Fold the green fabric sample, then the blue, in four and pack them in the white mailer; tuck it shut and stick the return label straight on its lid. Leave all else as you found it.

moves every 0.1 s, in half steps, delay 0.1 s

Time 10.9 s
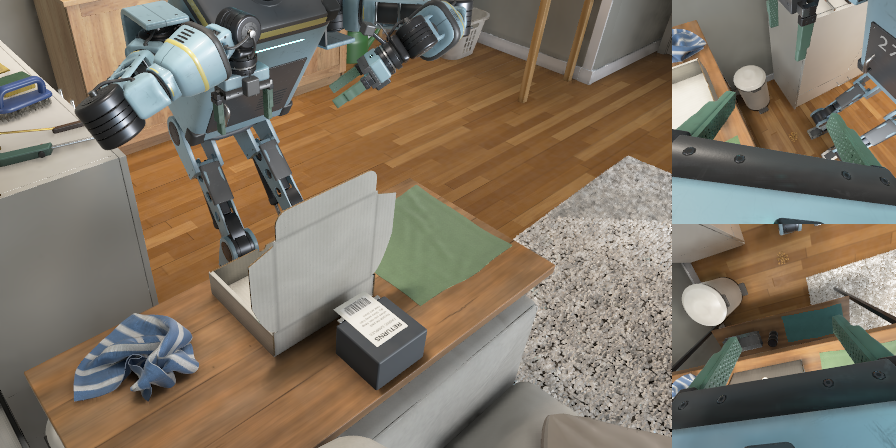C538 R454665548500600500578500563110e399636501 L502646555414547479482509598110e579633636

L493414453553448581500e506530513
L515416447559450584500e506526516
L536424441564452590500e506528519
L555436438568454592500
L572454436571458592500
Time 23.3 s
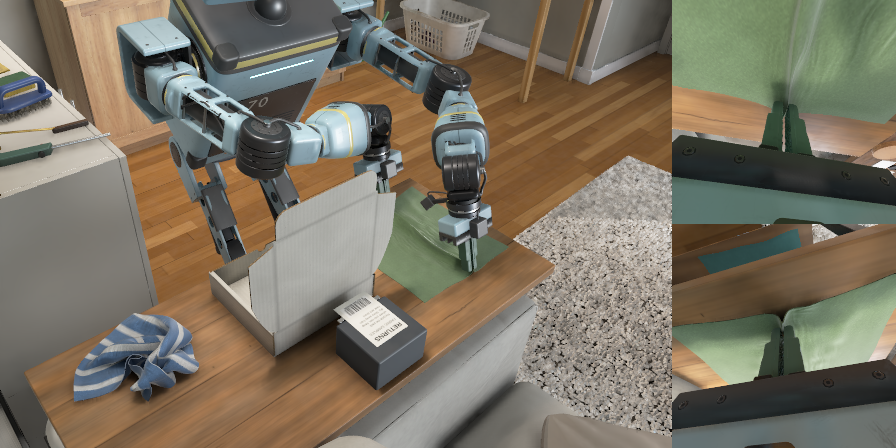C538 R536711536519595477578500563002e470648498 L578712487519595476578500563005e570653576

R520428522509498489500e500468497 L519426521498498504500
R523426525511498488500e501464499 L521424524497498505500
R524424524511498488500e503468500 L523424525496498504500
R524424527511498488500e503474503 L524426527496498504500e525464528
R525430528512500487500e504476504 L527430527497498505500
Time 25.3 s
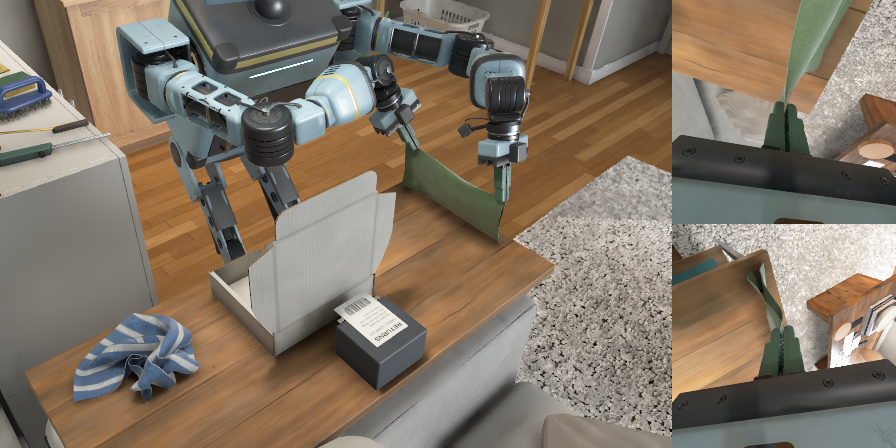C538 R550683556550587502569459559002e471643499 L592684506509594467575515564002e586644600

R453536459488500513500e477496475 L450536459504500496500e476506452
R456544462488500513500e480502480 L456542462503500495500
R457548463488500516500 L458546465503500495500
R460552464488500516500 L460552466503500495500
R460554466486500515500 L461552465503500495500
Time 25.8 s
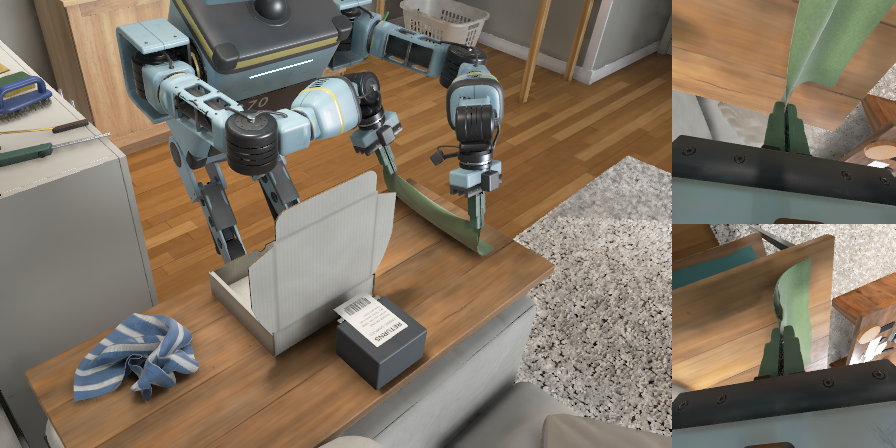C538 R536695543536593491574477563002e464645492 L578696494514595472576508565002e578648585

R460552464486500515500 L461552465503500495500
R461552465488500516500 L460552466506500495500
R460552466488500513520e489506491 L460550466506500495520
R461546468489500512500e489502491 L461544468503500495500
R465534470491500511500e486506491 L466536471502500496500
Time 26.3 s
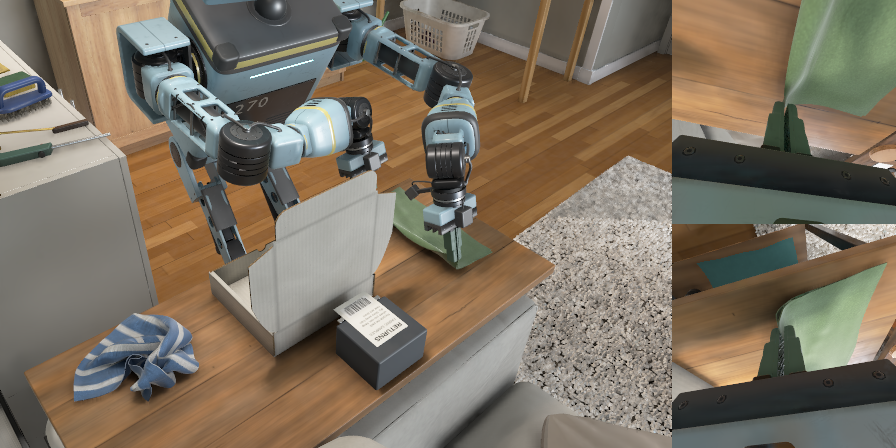C538 R526708535525595481576493565010e461647489 L568709486518595476576502565009e569653575

R473518476494500508500 L470518476
R478502482 L477502480
R481486485 L481486485
R484474485 L485472486
R487460488 L487458488
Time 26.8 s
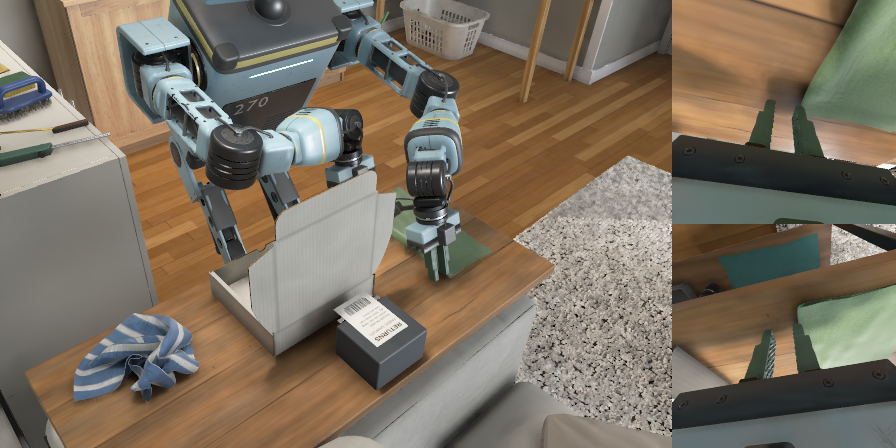C538 R518711528519595477576500565022e456646485 L560711479520595477576500565022e560653567

R491452490 L489452491501502499500
R495468494 L493468495e498476494
L499490499500500500500
R500500500
L500500500
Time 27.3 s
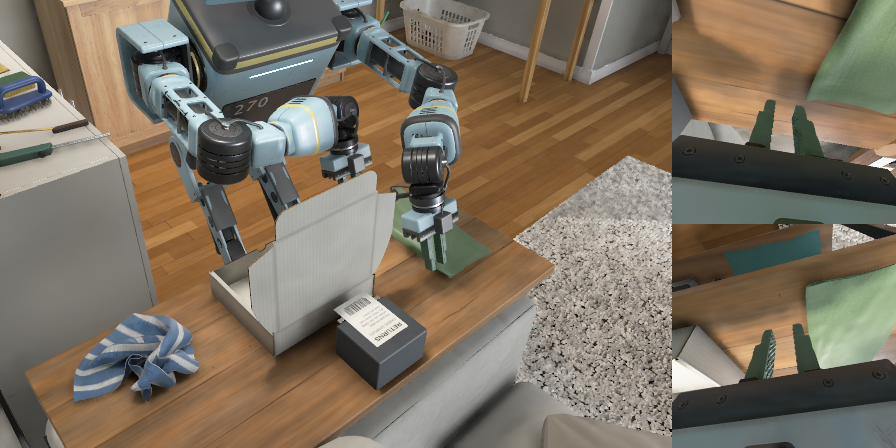C538 R516703527519595477576500565022e454643484 L558704477520595477576499565022e560649565

R500494500 L503496503
R501468499500496500500e499474499 L527480524
R506442495500490500530 L551462546500502500530
R518450490499474501500 L556458557500510500500
R525472483500458503500 L543466558501520501500
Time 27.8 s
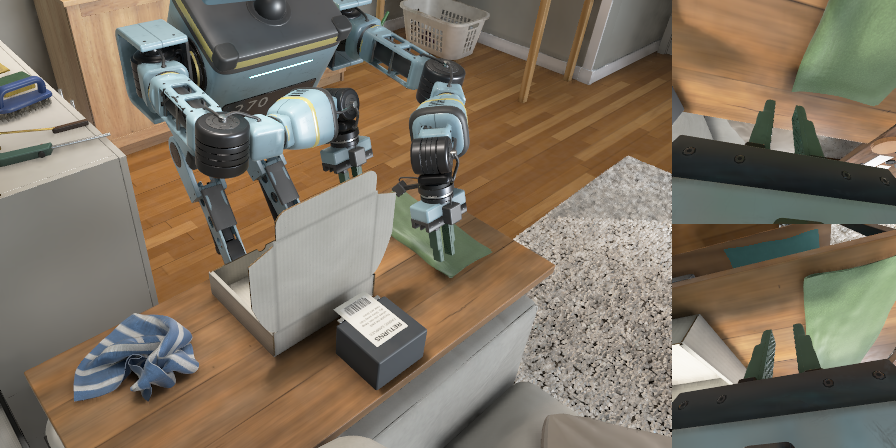C538 R517696526520595478574500568030e453638483 L564699482520595477577500564023e566647571

R531488478500450503500 L525476555503536500500
R534494475500444503500 L511484554503548500500
R537496475500440503500 L501492555504558502500e540494561
R535496477500440503500 L495494558504564502500
R534496475500442503500 L492494558503566500500
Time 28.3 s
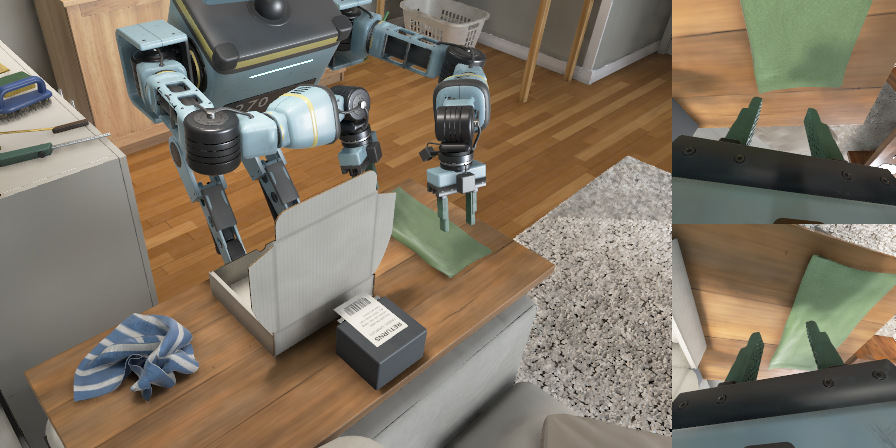C538 R525692520526596489534502594052e450636481 L570693498510596472595499532052e580645588

R534496475500442503500 L492496558506566500500
R533498476500440503500 L492496558506566500500
R531498475500440503500e510502505 L492496558504566502500
R531496475500440503500e515500508 L492494560504568502500e516496545
R531494475500440503500 L492494560503568500500e514490543
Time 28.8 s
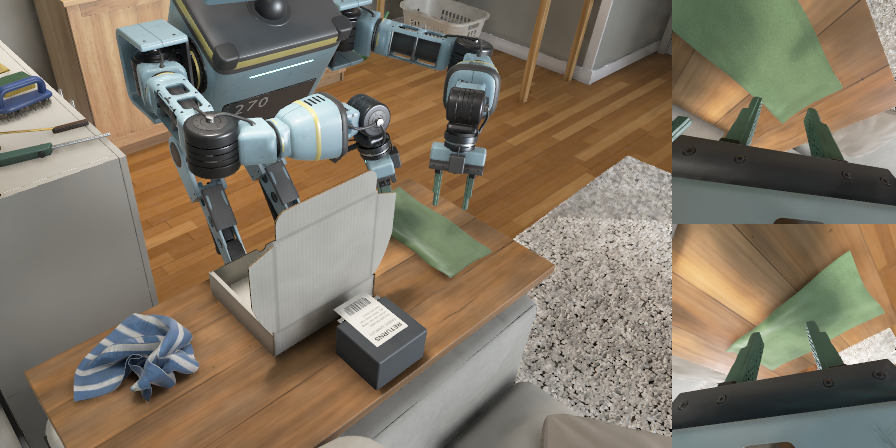C538 R534691513526597504479501598052e450638481 L568691514493596474595499470052e587646603

R533496476500440503500 L492494560503566500500
R528498478500446503500 L494496556504562502500
R518498487499466501500 L498496534503538500500
R504500496500488500500 L499500511
R499500499500498500500 L499500501500502500500
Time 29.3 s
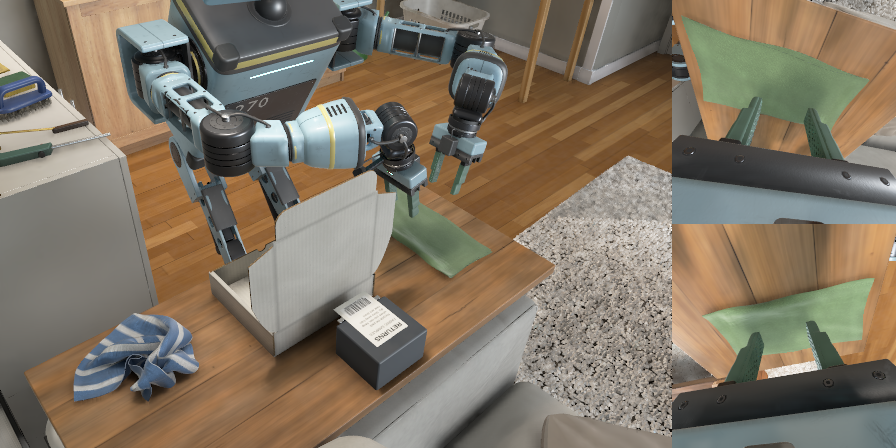C538 R542690508519597515436500577052e457640485 L567690528482597484566500425052e590645612

hold
hold
R517536517 L501540504501498501500
R531570532500498500500 L501576510
R528578531500496500500 L502582511
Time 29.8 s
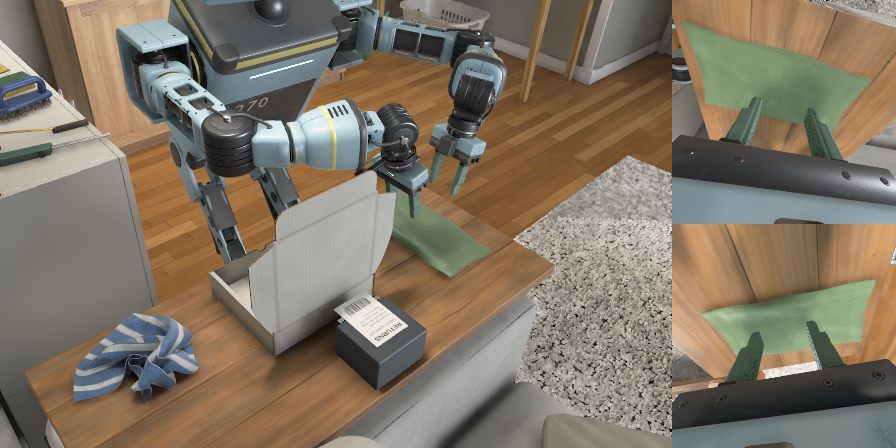C538 R543692508519597515435500576052e458641486 L566693529481597484565500424052e590647613

R519566518e516530518 L501564504500498500500
R507560507e508524512 L499554501
R500550503 L499546501
R500530500 L500528500
L500510500
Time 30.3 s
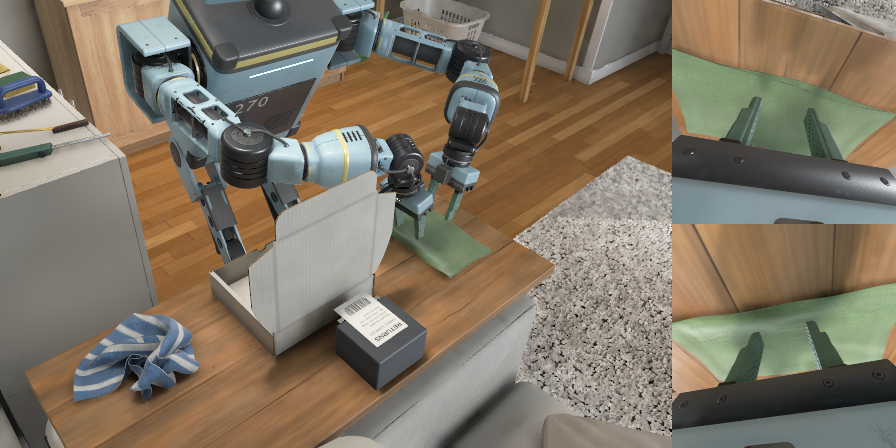C538 R547711513518597516434500575052e463650491 L567711531481597485566501425052e589654614

hold
hold
hold
R500500500
R500506500 L500504500
R500516503 L499514499499500499500
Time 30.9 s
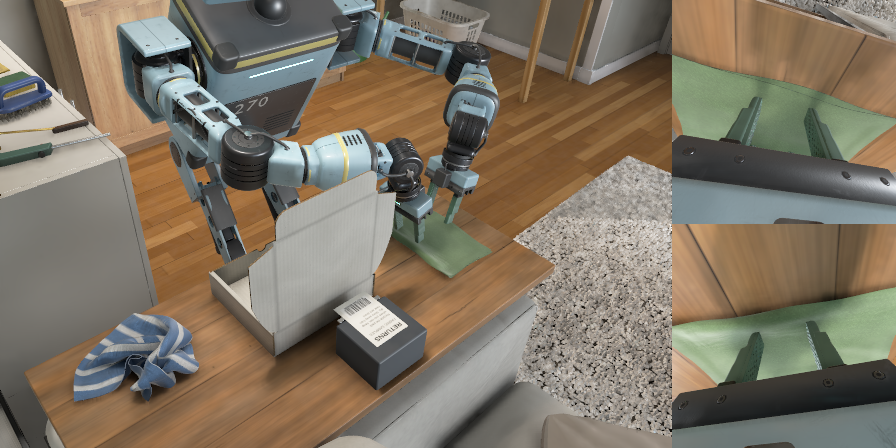C538 R547712513518597516434500575052e463651491 L567712531481597484566501425052e589655614

R501520504 L499520499
R500516503 L499516499
R501512501 L500512497
L497512497500502500500
L499512499
